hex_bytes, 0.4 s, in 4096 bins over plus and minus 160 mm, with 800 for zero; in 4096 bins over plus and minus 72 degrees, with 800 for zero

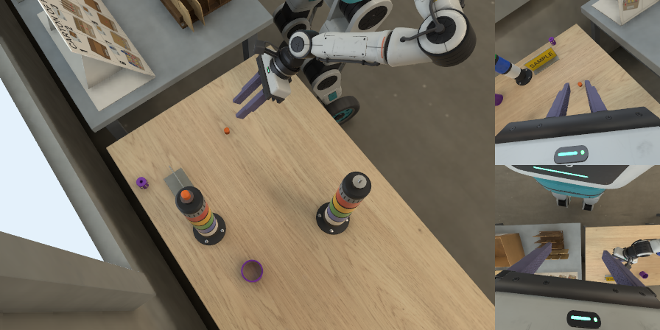R -18 649 840, 0 100 0, 41 0 -91, 128. L -62 1009 512, -62 75 -22, -18 13 97, 38. Base. Camera 1132, -4 94 33, 100 4 0

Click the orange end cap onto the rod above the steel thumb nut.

8008008008008008000007F983791A806828797B4C800800800
